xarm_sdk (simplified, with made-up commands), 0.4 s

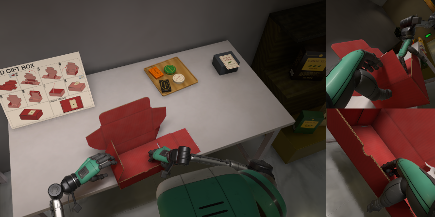R 452 -123 15, 0 1 -100, 97 26 0, 94, tips 15 -7 125, 21 102 125, 3 102 122, -12 98 122, -28 98 106. L 523 81 117, 4 -74 -67, -3 67 -74, 61, tips 15 -6 125, 21 -82 126, 4 -82 125, -12 -82 122, -27 -83 109. Base. Camera -18 216 1174, 50 -37 -78, -59 -81 1
right.set_servo_cartesian([451.6, -123.1, 14.5, 179.9, -0.9, 105.2])
right.set_gripper_position(832)
right.move_thumb(15.2, -6.7, 124.6)
right.move_index(21.1, 102.4, 125.4)
right.move_middle(3.1, 102.2, 122.4)
right.move_ring(-12.5, 97.6, 122.0)
right.move_little(-27.9, 97.7, 105.8)
left.set_servo_cartesian([523.0, 81.2, 117.4, -132.0, 0.2, -177.1])
left.set_gripper_position(541)
left.move_thumb(15.1, -5.9, 124.8)
left.move_index(21.0, -82.4, 125.8)
left.move_middle(4.0, -81.7, 125.4)
left.move_ring(-12.4, -82.0, 121.7)
left.move_little(-27.4, -83.4, 109.2)
base.move(0.0, 0.0, 0.0)

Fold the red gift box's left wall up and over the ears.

right.set_servo_cartesian([448.9, -123.5, -2.4, 183.7, -1.7, 105.8])
right.set_gripper_position(823)
right.move_thumb(15.5, -5.4, 124.3)
right.move_index(21.2, 102.6, 124.9)
right.move_middle(4.3, 99.9, 125.3)
right.move_ring(-12.5, 97.4, 122.0)
right.move_little(-27.8, 97.7, 106.3)
left.set_servo_cartesian([527.1, 69.1, 84.9, -127.2, 0.0, -178.8])
left.set_gripper_position(494)
left.move_thumb(15.1, -11.2, 124.7)
left.move_index(21.0, -82.9, 125.4)
left.move_middle(4.1, -81.9, 125.4)
left.move_ring(-12.4, -82.3, 121.7)
left.move_little(-27.4, -84.4, 109.1)
